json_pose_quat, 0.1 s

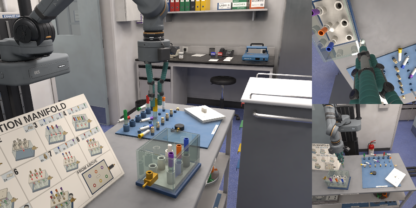R 615 21 235, -1 0 -100, -92 -38 1, 14. Base. Camera 965 -757 509, -39 87 -31, 92 40 -3
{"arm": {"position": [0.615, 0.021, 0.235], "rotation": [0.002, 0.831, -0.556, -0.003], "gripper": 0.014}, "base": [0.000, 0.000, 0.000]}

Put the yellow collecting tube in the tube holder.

{"arm": {"position": [0.643, -0.015, 0.221], "rotation": [0.000, 0.817, -0.577, 0.003], "gripper": 0.009}}
